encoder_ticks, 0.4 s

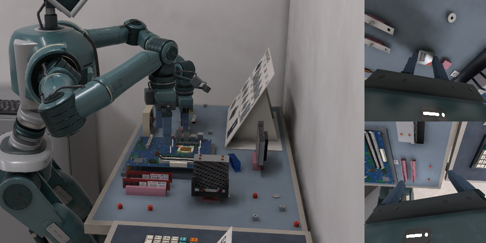R joints 133 92 -111 124 -78 109 -145, 305 -395 212, 0 0 -100, 0 -100 0, 110. L joints 93 34 -110 97 90 -72 60, 467 144 26, 1 0 -100, -6 -100 0, 39. Torso joints 344. Base. Camera 101 -1721 708, 18 93 -33, 98 -19 0
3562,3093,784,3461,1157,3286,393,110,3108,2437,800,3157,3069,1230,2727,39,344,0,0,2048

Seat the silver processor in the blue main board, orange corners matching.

3562,3094,783,3461,1156,3285,392,110,3151,2394,821,3166,3111,1196,2621,1,345,0,0,2048
